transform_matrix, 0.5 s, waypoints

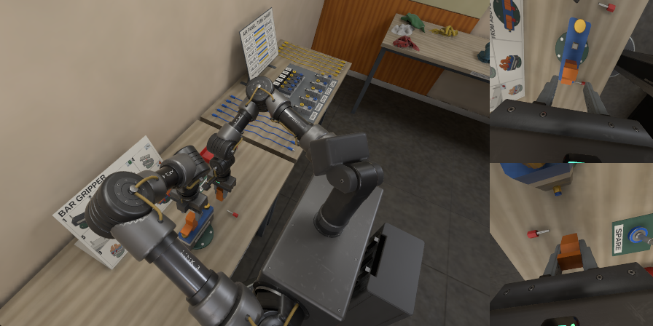R 454 -193 873, 0 0 -100, 100 3 0, 30. L 441 18 1025, 0 0 -100, -100 -5 0, 49. Base. Camera 103 384 1886, 26 -59 -76, -86 -50 9
right matrix: -0.033 0.999 -0.004 0.454 0.999 0.033 0.003 -0.193 0.003 -0.004 -1.000 0.873; gripper: 0.030
left matrix: 0.048 -0.999 -0.003 0.441 -0.999 -0.048 -0.002 0.018 0.002 0.003 -1.000 1.025; gripper: 0.049
base: 0.000 0.000 0.000

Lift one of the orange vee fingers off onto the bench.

right matrix: -0.033 0.999 0.000 0.454 0.999 0.033 0.004 -0.194 0.004 0.000 -1.000 0.854; gripper: 0.022
left matrix: 0.041 -0.999 -0.002 0.446 -0.999 -0.041 -0.003 0.013 0.003 0.002 -1.000 1.016
